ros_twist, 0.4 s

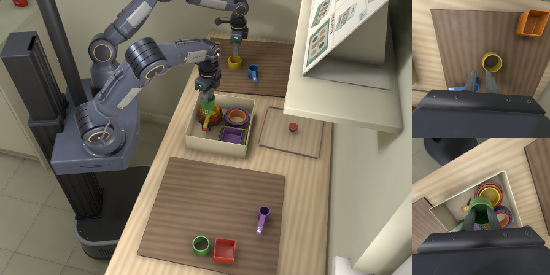R 463 -30 143, 0 -1 -100, 64 77 0, 28. L 623 287 121, 0 -1 -100, 28 96 0, 20. Base. Camera 350 -1082 1143, 6 65 -76, 100 -10 0

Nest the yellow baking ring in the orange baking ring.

right_twist: {linear: {x: 0.027, y: 0.061, z: -0.016}, angular: {x: 0.00, y: 0.00, z: -0.33}}
right_gripper: {position: 0.031}
left_twist: {linear: {x: 0.016, y: 0.093, z: -0.066}, angular: {x: 0.01, y: 0.01, z: 0.02}}
left_gripper: {position: 0.020}
cmd_vel: {linear: {x: 0.000, y: 0.000}, angular: {z: 0.000}}
